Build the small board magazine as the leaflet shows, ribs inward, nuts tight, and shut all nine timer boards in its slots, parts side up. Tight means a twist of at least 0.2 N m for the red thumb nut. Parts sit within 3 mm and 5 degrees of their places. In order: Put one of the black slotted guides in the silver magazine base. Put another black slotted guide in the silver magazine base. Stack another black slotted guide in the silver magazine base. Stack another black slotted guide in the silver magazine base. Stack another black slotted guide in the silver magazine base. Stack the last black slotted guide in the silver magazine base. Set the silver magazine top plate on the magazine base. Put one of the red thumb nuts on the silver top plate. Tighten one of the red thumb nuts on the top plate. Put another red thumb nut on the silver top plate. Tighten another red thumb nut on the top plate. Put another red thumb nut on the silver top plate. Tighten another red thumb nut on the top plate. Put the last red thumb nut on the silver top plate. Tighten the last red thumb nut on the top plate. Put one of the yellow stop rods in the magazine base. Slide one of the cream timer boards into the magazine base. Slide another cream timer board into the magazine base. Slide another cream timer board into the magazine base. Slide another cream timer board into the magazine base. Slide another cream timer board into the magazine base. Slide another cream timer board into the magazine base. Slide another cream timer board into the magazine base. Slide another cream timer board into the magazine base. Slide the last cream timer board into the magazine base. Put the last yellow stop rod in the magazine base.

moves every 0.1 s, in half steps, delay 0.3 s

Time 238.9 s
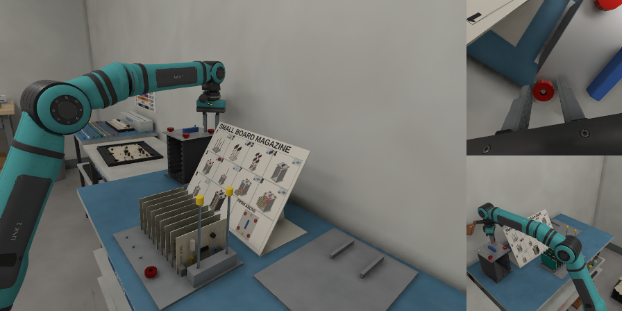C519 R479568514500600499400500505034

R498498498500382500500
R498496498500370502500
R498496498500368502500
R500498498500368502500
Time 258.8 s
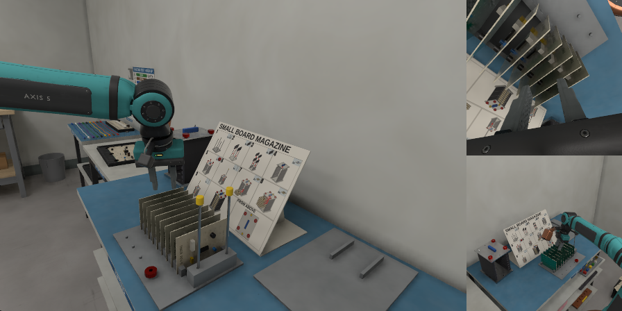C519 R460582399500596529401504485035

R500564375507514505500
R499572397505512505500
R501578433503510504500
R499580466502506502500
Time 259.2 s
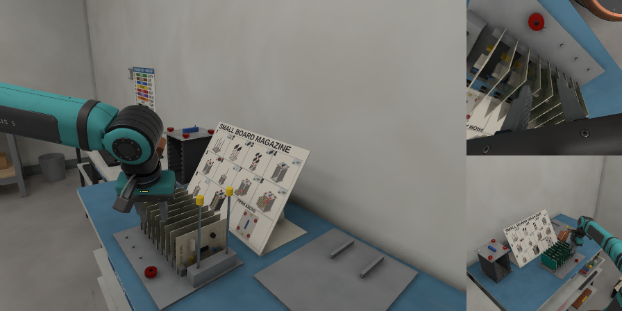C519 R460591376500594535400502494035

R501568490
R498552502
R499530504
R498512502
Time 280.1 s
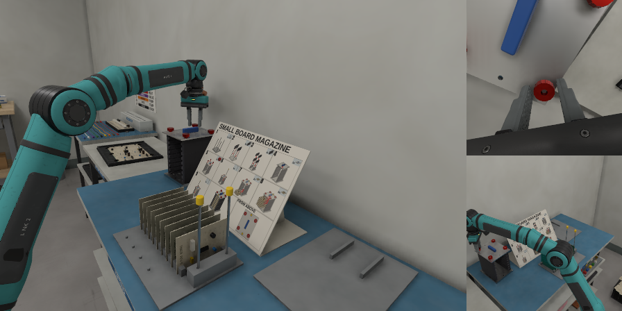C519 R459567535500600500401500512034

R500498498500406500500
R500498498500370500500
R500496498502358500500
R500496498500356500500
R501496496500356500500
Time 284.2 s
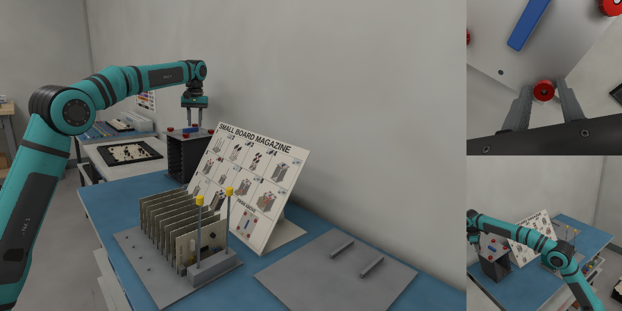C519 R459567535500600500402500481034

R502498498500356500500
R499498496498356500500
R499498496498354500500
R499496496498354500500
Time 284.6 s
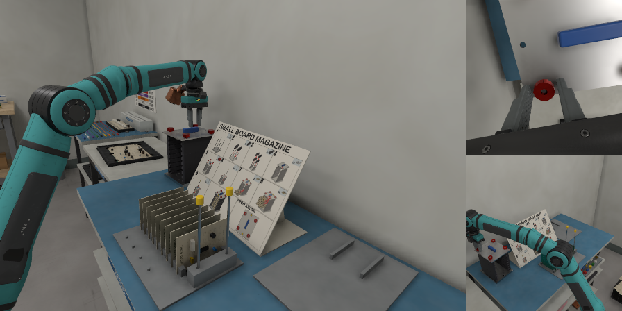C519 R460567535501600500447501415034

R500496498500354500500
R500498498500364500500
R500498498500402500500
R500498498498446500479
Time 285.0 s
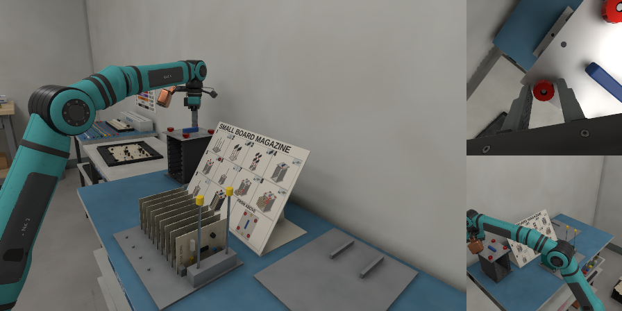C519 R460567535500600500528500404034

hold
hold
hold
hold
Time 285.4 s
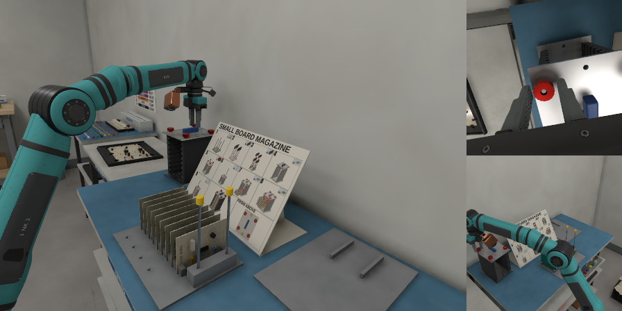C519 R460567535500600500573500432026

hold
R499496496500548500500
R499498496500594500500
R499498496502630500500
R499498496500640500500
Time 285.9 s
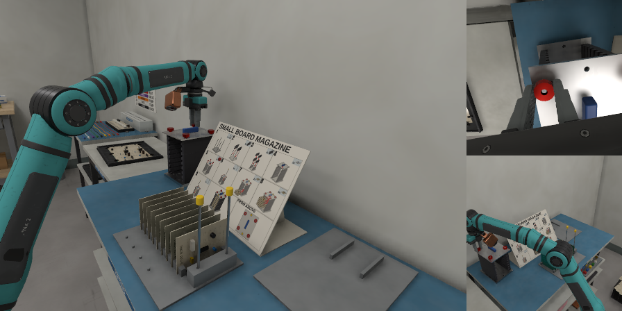C519 R460567535500600499570500428025

R499498496500644500500
R499498496500644500500
R499498496500644500500
R499498496500644500500
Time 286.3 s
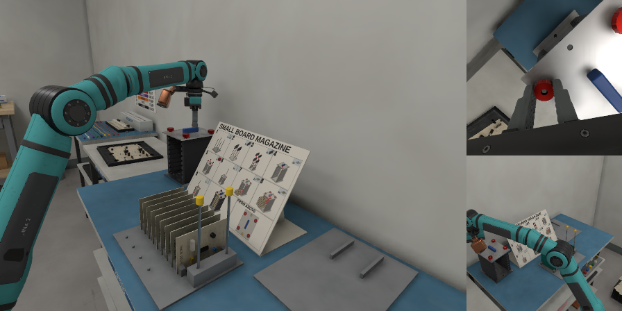C519 R459568535500600500500500400024

R499498496500644500500
R499498496500646500500
R499498496500646498500
R499498496500638498500
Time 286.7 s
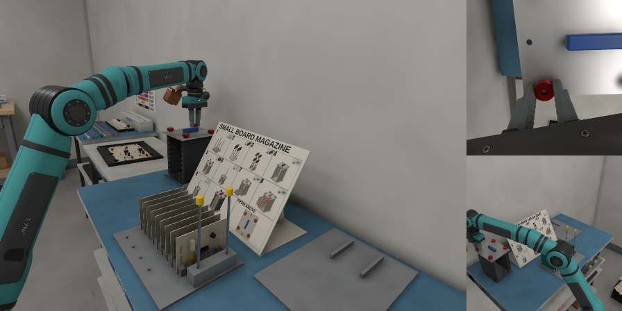C519 R459568535500600500426500433024

R499498496500598500500
R499498496500554500515
R499498496500520500510
hold
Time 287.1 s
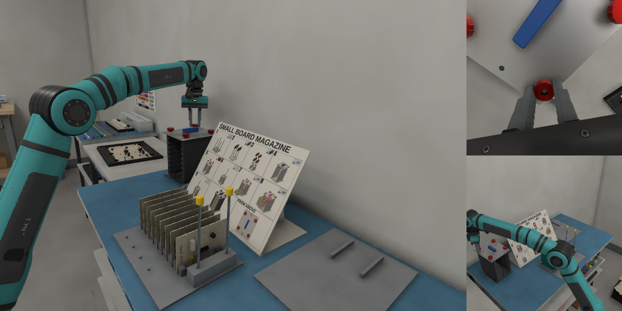C519 R460568535500600500400500503024

hold
R500496498500492500500
R500496498500452500500
R500496498500408500500
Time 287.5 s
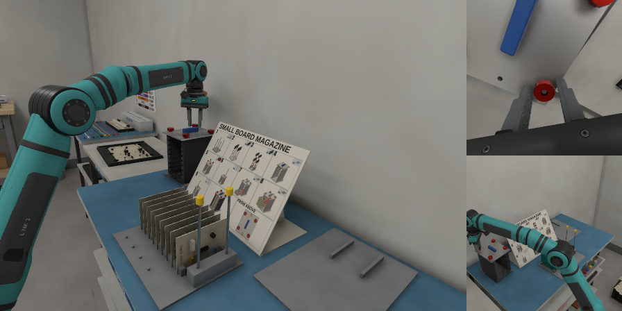C519 R459568535500600500401500512034

R500498498500374500500
R500498498500360500500
R502498498500356500500
R502496498500356500500
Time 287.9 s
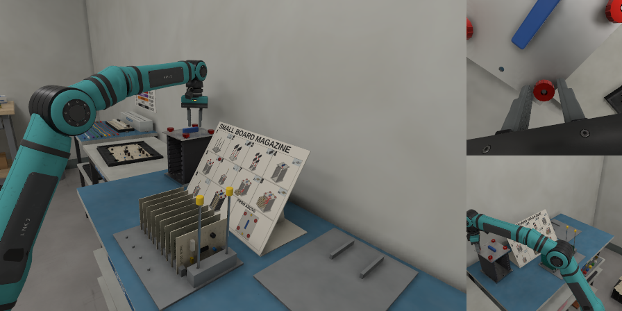C519 R459568535500600500404500472034

R500496498500356500500
R499496496500356500500
R499498496500354500500
R499498496500354500500
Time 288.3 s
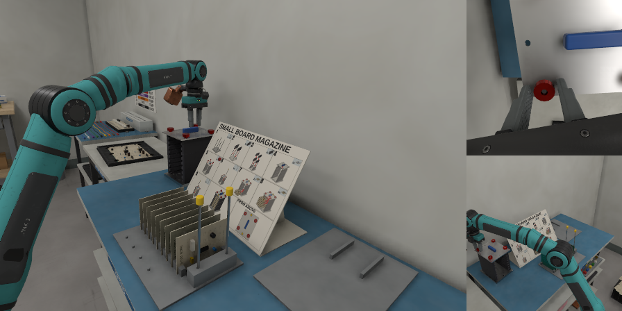C519 R460568535500600500456500410034

R500498498498354500500
R500498498498364500500
R500498498498402500500
R500498498500446500479
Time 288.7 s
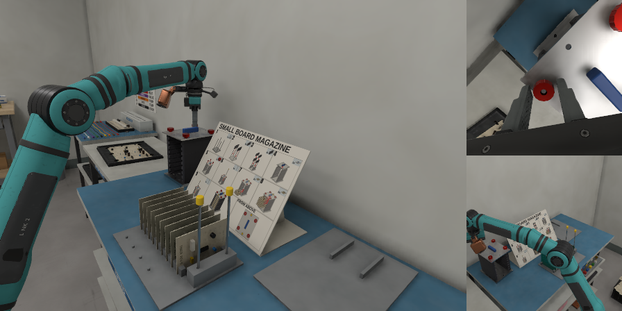C519 R460568535500600500538500408034

hold
hold
hold
R499496496500508500500
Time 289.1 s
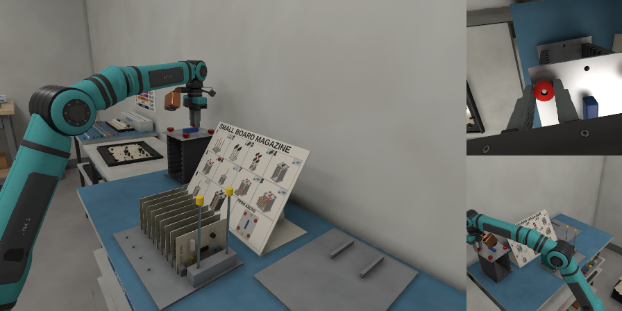C519 R459568535500600500574500432025

R499496496500548500500
R500496498500592500500
R500496498500626500500
R500496498500638500500
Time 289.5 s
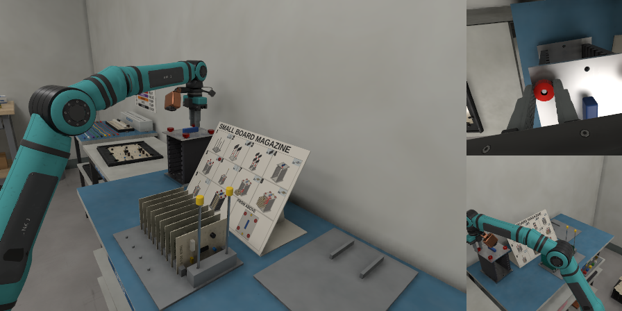C519 R459568535500600500569500427024

R500496498500642500500
R499496496500644500500
R499496496500646500500
R499496496500646500500
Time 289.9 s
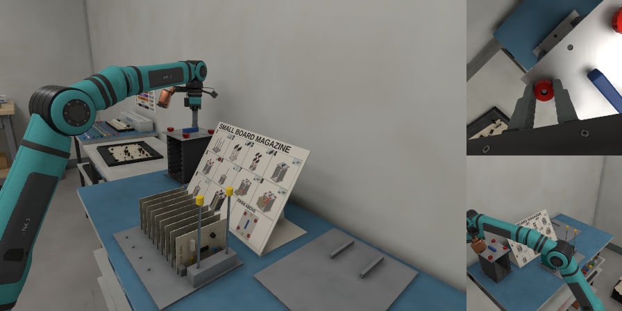C519 R459568535500600500501500400024

R499496496500644500500
R499496496500644500500
R499496496500644500500
R499496496500638500500
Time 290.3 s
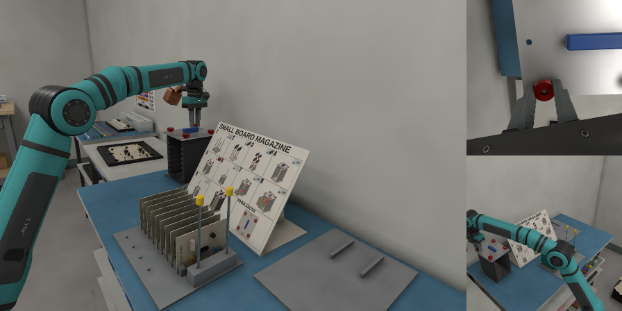C519 R459568535500600500426500433024

R499496496500598500500
R499496496500554500515
R499496496500520500510
hold
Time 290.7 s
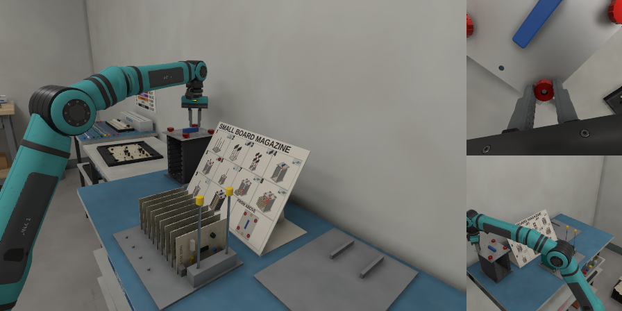C519 R460568535500600500400500503024

hold
hold
hold
R500498498500454500500
R500498498500406500500
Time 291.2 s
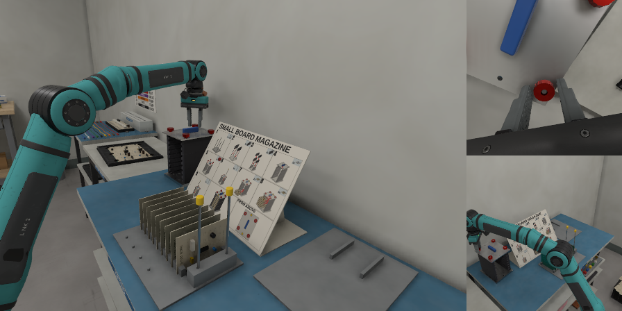C519 R459568535500600500401500512034

R500498498500370500500
R500496498500360500500
R499496496500356500500
R501496496500356500500
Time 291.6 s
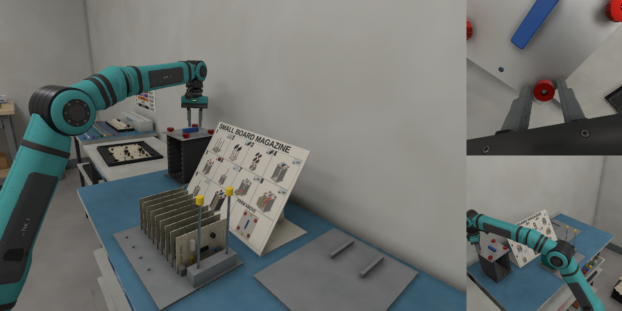C519 R459568535500600500404500472034

R501498496500354500500
R502498498500356500500
R500498498500356500500
R500498498498356500500
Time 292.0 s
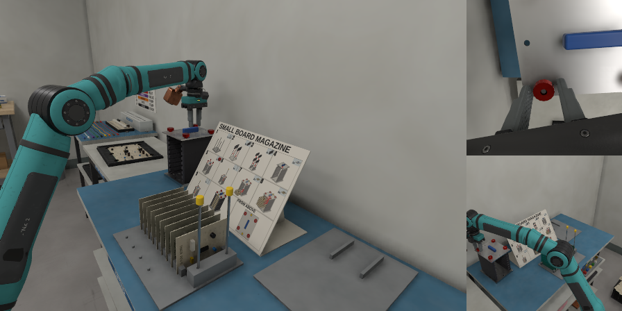C519 R460568535500600500456500410034

R500496498498354500500
R500496498498362500500
R500498498500402500500
R500498498500446500479
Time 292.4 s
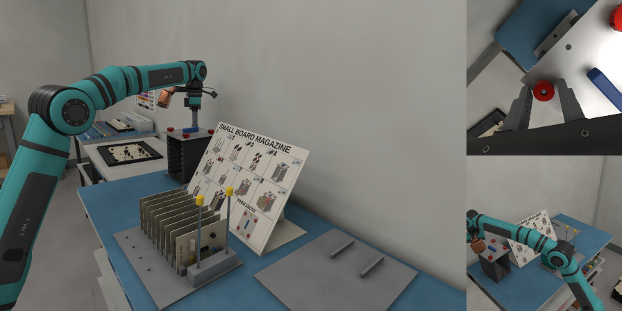C519 R460568535500600500538500407034

hold
R499496496
hold
R499496496500508500500
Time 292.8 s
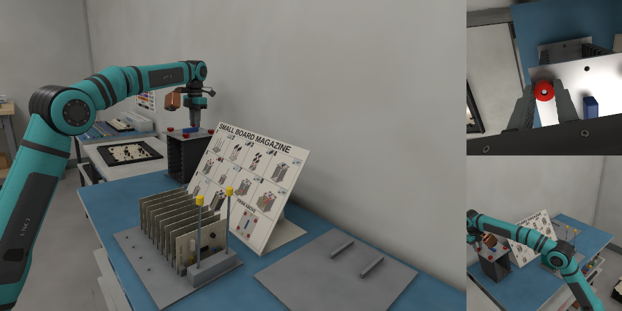C519 R460568535500600500573500432025

R499496496500548500500
R499496496500592500500
R500498498500624500500
R500498498500638500500
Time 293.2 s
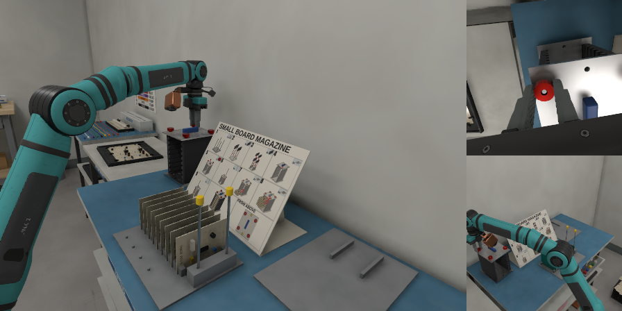C519 R459568535500600500569500427024

R500498498500644500500
R499498496500644500500
R499498496500644500500
R499498496500644500500
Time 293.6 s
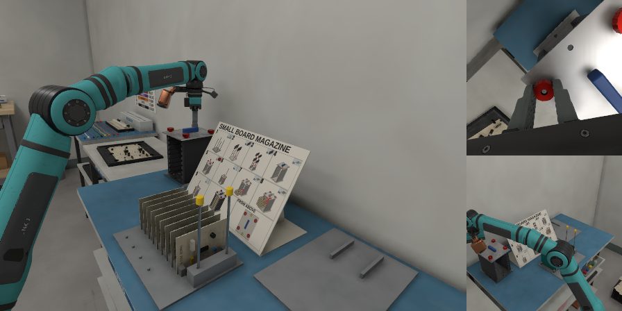C519 R459568535500600500500500400024

R499498496500646500500
R499498496500646500500
R499498496500646500500
R499498496500636500500
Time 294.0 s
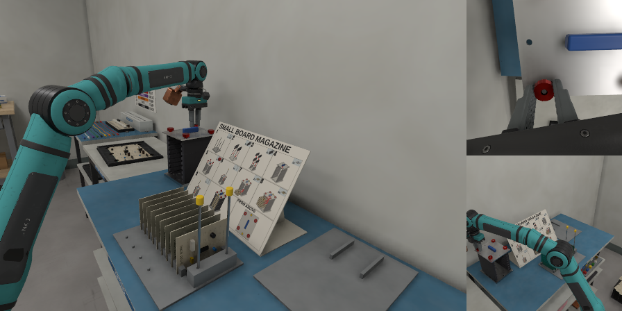C519 R459568535500600500426500433024

R499498496500598500500
R499498496500554500515
R499498496500520500510
hold
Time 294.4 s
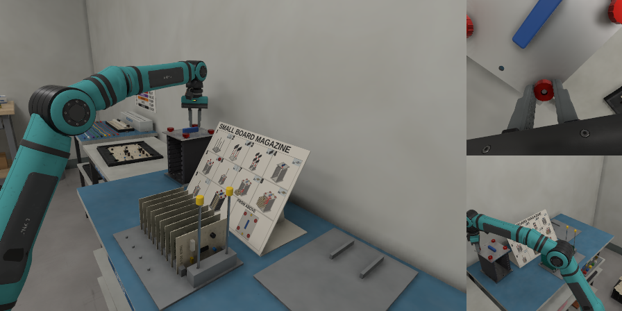C519 R460568535500600500400500503024

R500496498
R500496498500492500500
R500496498500454500500
R500498498500408500500
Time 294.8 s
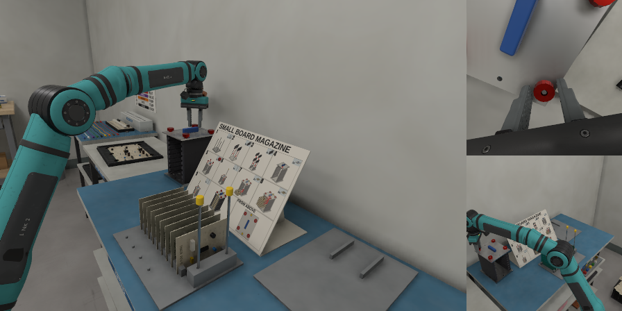C519 R459568535500600500401500512034

R500498498500374500500
R500498498500360500500
R501496496500356500500
R501496496500356500500
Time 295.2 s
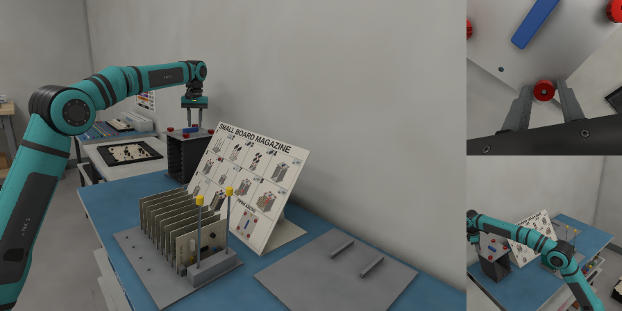C519 R459568535500600500404500471034

R499496496500356500500
R500498498500356500500
R500498498498354500500
R500498498498354500500
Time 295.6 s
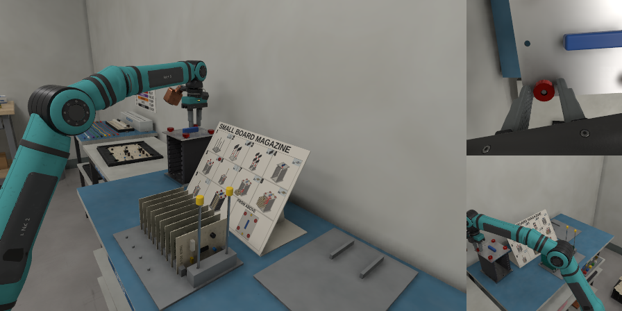C519 R460568535500600500456500410034

R500498498498356500500
R500496498500364500500
R500496498500402500500
R500496498500446500479
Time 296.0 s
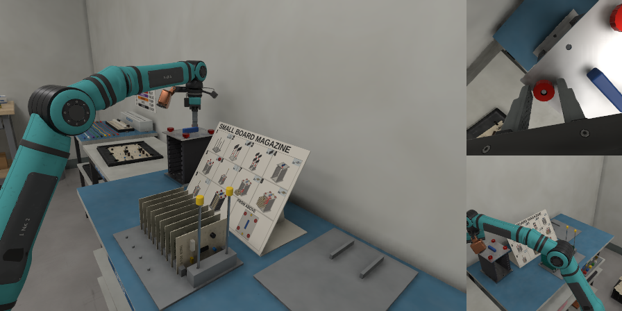C519 R460568535500600500538500407034

hold
hold
hold
hold
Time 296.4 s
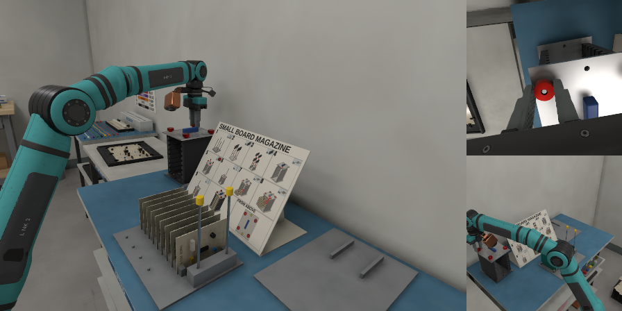C519 R459568535500600500573500432025

hold
R499498496500546500500
R499498496500592500500
R499498496500628500500
R499498496500640500500
R499498496500644500500
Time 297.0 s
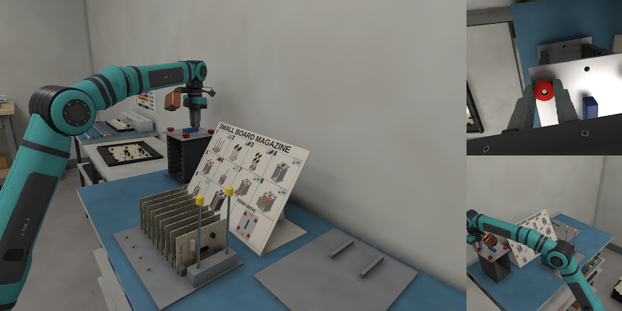C519 R460568535500600500564500423024

R499498496500644500500
R499498496500646500500
R499498496500646500500
R499498496500646500500
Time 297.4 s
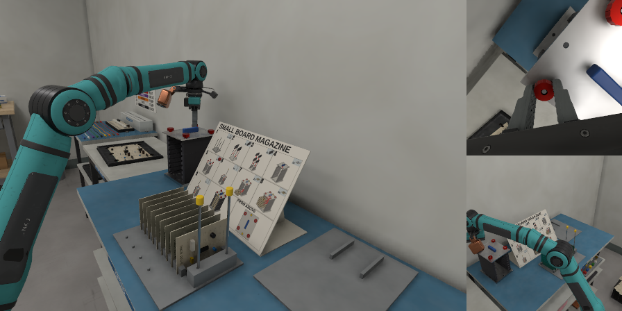C519 R460568535500600500490500400024

R499498496500644500500
R499498496500644500500
R499498496500636500500
R499498496500598500500
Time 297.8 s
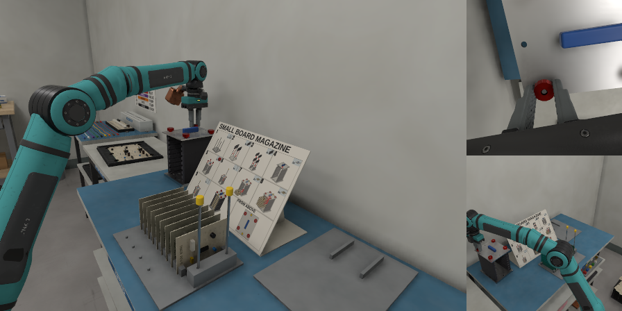C519 R460568535500600500419500441024

R499498496500554500514
R499498496500520500510
hold
hold
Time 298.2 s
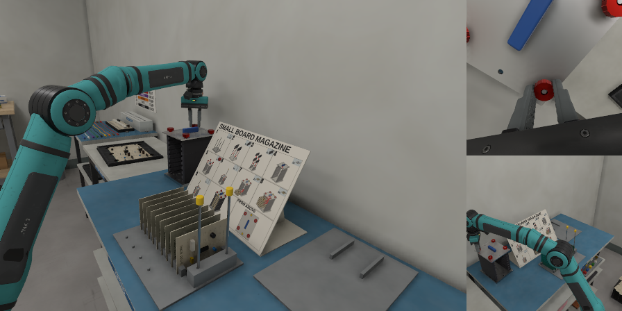C519 R460568535500600500400500507024

hold
hold
R500498498500454500500
R500498498500408500500
R500498498500372500500
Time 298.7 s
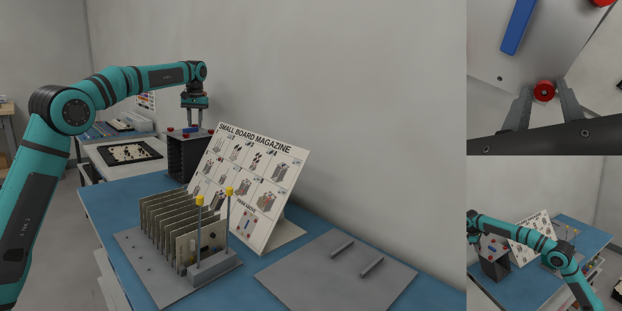C519 R459568535500600500401500512034

R500496498500358500500
R500496498500356500500
R500496498500354500500
R502498498500356500500
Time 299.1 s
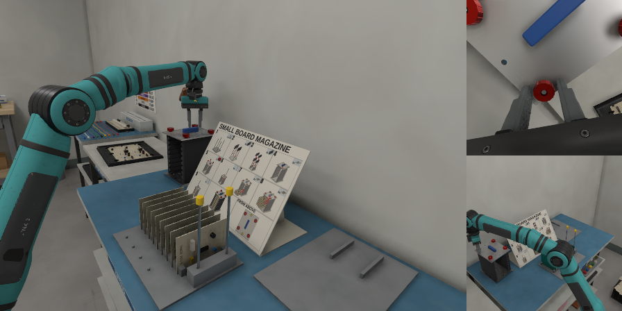C519 R459568535500600500412500453034

R501498496500356500500
R501498496498356500500
R499496496498354500500
R500496498498354500500
